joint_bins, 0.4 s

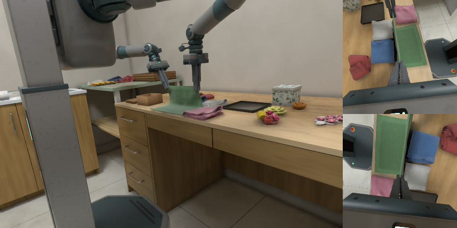R joints 97 31 -113 116 87 -67 -7, 520 -112 841, 1 5 -100, 100 1 1, 3. L joints 71 51 -84 119 86 -60 -25, 515 122 841, 2 -50 -87, -100 -1 -2, 3. Torso joints 668. Base. Camera -209 -832 962, 59 77 -23, 78 -62 -9

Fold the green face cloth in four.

113 129 115 183 42 111 204 7 100 142 122 176 37 137 173 7 128 128 128 128
